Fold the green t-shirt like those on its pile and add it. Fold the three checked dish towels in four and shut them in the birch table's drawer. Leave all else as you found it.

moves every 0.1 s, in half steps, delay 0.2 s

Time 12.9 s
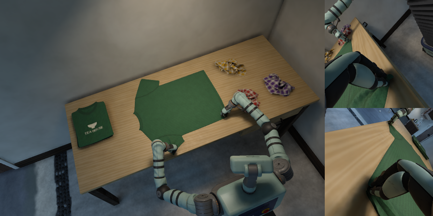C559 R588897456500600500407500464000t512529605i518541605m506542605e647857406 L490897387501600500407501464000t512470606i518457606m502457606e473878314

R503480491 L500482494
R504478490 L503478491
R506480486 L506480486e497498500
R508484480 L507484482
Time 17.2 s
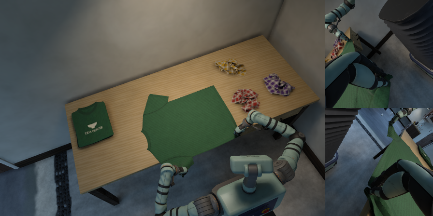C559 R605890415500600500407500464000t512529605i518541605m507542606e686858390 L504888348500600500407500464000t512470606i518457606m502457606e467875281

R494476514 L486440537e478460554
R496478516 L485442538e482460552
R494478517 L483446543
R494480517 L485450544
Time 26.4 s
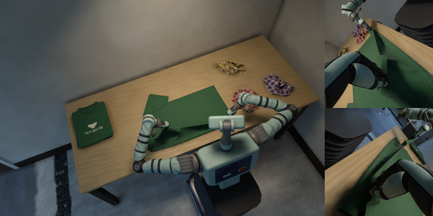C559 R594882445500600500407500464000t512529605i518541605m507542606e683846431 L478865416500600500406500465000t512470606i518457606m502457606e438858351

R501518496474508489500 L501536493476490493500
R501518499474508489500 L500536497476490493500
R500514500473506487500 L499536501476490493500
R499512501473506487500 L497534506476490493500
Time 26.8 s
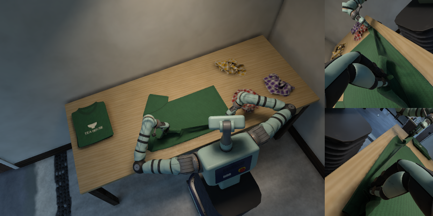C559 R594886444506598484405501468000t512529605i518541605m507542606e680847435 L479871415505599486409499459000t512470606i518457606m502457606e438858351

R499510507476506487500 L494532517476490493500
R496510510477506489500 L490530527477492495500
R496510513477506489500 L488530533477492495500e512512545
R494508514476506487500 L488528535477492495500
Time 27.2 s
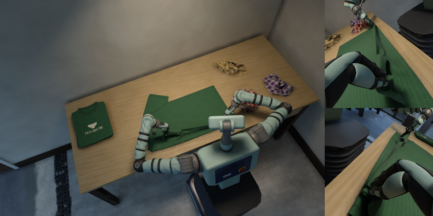C559 R594889444515592464404504472000t512529605i518541605m507542606e675850440 L478879417512594468412496454000t512470606i518457606m502457606e439859356

R494508514476506487500 L486526534479494496500
R494508514477504489500 L486524534480494497500
R494506514479504490500 L486524534482494496500
R494506517480504489500 L486522534480496494500
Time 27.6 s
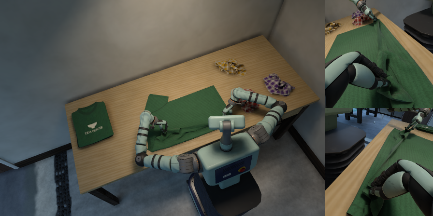C559 R593891447521582447403508475000t512529605i518541605m507543606e669853444 L475886425518586452414491450000t512470606i518457606m502457606e441860366

R494506517479502487500 L488522535479496496500
R493506516479502490500 L489518534483496497500
R496502510489502494500 L492508520490498499500
hold
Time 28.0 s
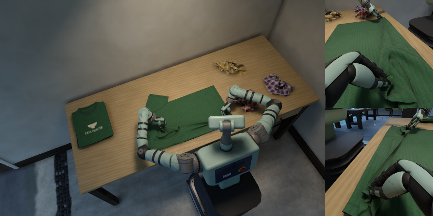C559 R591893451526570433404512475000t512529605i518541605m507543606e662854449 L472891433524576440415486449000t512470606i518457606m502457606e445859378

hold
R501498496
R501498499500500500500
hold
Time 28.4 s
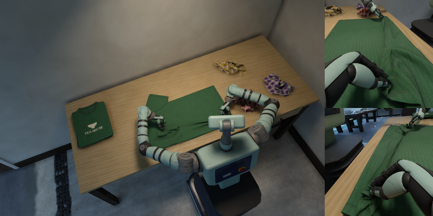C559 R591893452527567431404513476000t512529605i518541605m507543606e662854449 L471892434524574438415485449000t512470606i518457606m502457606e446859379

L500500500
R500498497 L500500500
hold
hold
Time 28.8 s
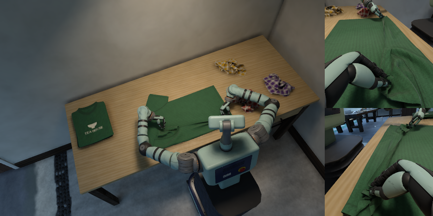C559 R591893452527567431404513476000t512529605i518541605m507543606e662855449 L471892434524574438415485449000t512470606i518457606m502457606e446859379

R504488493503498503500 L507474482507498504500
R507480487507498504500 L512450465514496508500
R508476483507498504500 L515442456516494510500
R507476482507498504500 L517442455516494510500e477486449
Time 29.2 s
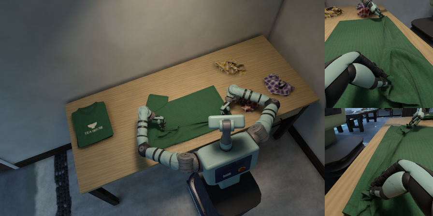C559 R591891451526569433404512475000t512529605i518541605m507543606e664853448 L472888431522578442416485447000t512470606i518457606m502457606e443858373

R507478484507500504500 L517444457517496508500
R507480487507498504500 L517444457517496508500
R507480484507498504500 L517444457516496510500
R508478483507498504500 L518444456514496508500
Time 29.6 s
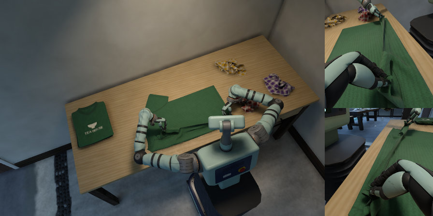C559 R593887448525574437404511474000t512529605i518541605m507543606e667850447 L475876423518587454420486442000t512470606i518457606m502457606e438853361

R508476483509498506500 L518442453514494506500
R507476484509500506500 L518442453514494506500
R508476483509500503500 L518440453513496507500e494468460
R510474484509500503500 L518438453513496507500
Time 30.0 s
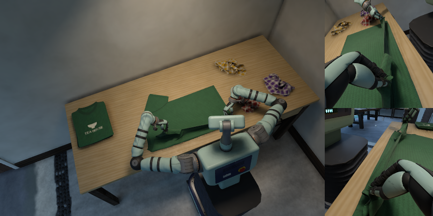C559 R594883444522579442404509474000t512529605i518541605m507543606e671847444 L479864413514593465423488438000t511470606i518457606m502457606e435845350

R510476484507500504500 L518440453514496506500
R510478482507500504500 L519448452514496506500
R510482479509500503500 L519462452511496506500
R510490476509500503500 L518476450511496506500
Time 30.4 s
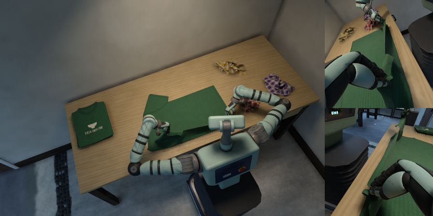C559 R596878441520583448404508475000t512529605i518541605m507543606e675842441 L483852404509597476425491434000t511470606i518457606m502457606e435838339

R510502473511500506500 L518496450509498503500
R512514467514500506500 L518518450504500501500
R515528462514500506500 L518538450503500503500e511564469
R515534462513500504500 L517546452
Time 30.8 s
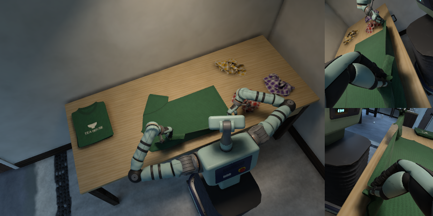C559 R598879436517588455403507476000t512529605i518541605m507543606e680838436 L487852394507598483427493432000t511470606i518457606m502456606e436842330

R510522476509500503500 L511530469501500501500
R504506490
hold
L500498500499500499500
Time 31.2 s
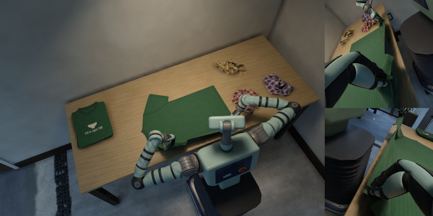C559 R600884431515591461403506476000t512529605i518541605m507543606e684837431 L489859387506599485427493432000t511470606i518457606m502457606e439852325

hold
hold
hold
hold
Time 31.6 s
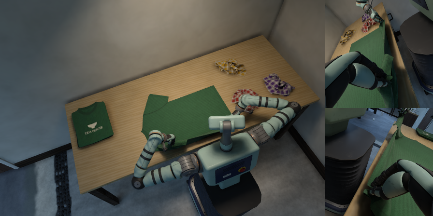C559 R600884431515591461403506476000t512529605i518541605m507543606e683837431 L489859387506598484427494432000t511470606i518457606m502457606e439852325

L501496499
hold
hold
R501498499
L500500497
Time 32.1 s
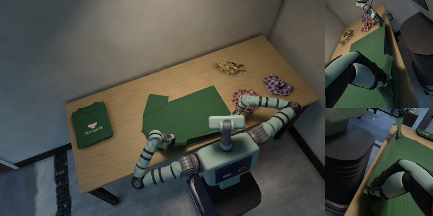C559 R600884431515591461403506476000t512529605i518541605m507543606e683837431 L489859388506598484427493432000t511470606i518457606m502457606e439852325

R501500496507498504500 L501514496506506503500
R501504493516496507500 L503534494511514503500e511526483
R501506493517494508500 L501538490511516503500e509452436
R501506493517494508500 L500534492511514503500e511368415
R504504493516496507500 L501534496513514504500e518340433
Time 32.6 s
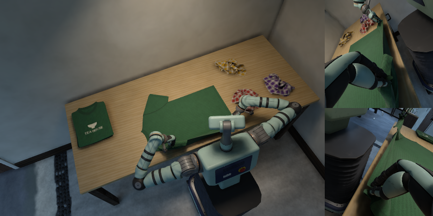C559 R600886430513594468403505474000t512529605i518541605m507543606e685835429 L489864387505599488423496436000t511470606i518457606m502457606e440850318

R504504493516496507500e508498486 L503536497513514504500e521360467
R501506496514496508500 L504534499511514503500e518390493
R500504497513496507500 L504528499510512501500e514424506
Le507466507
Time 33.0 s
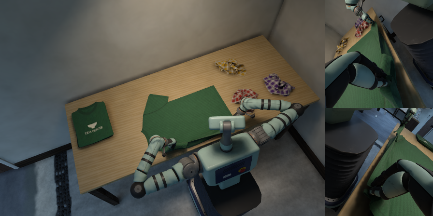C559 R600887430508598480404502471000t512529605i518541605m507543606e687834426 L489872387501600497417499445000t512470606i518457606m502457606e444820309

L499502496
hold
R501498496
hold
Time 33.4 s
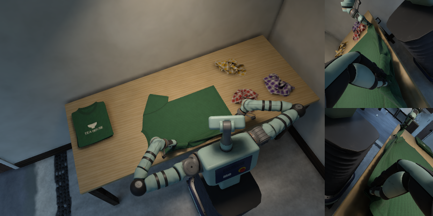C559 R600888430506599484405501470000t512529605i518541605m507543606e687833425 L489875387500600500415500448000t512470606i518457606m502457606e445816310

hold
R503498497
hold
hold
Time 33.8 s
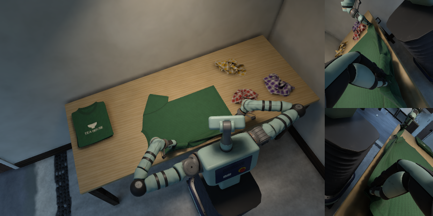C559 R600888429506598484405501470000t512529605i518541605m507543606e687833425 L489875387500600500415500448000t512470606i518457606m502457606e445816309

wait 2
R500498503 B499500500
R499498507 B496500500
R497496509 B494500500
R497496509 B493500500
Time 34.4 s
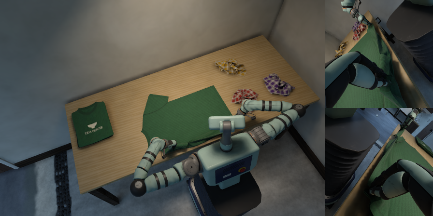C559 R600888430506598484405501470000t512529605i518541605m507543606e687834425 L489875387500600500415500448000t512470606i518457606m502457606e446816309

R496496513 B491500500
R494498520 B489500500
R493498521 B488500501
R493498521 B487500501
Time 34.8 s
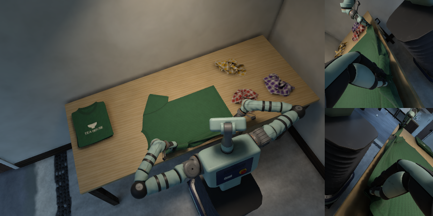C559 R600888430507598484405501470000t512529605i518541605m507543606e687837423 L491875383500600500415500448000t512470606i518457606m502457606e447816305

R492496526500502500500 B486500500
R492496526 B485500500
R490498527 B485500501
R492498528 B484500501
